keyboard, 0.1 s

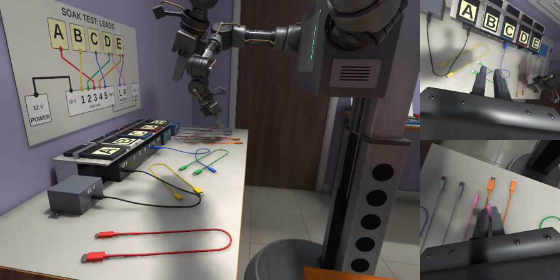R 48 246 1055, 45 87 21, 43 0 -90, 8. L -85 18 660, -34 88 34, 15 -31 94, 16. Base. Camera 321, 0 29 96, 100 -2 0

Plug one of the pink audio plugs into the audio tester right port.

R> a8 r1 w1 q6 x8
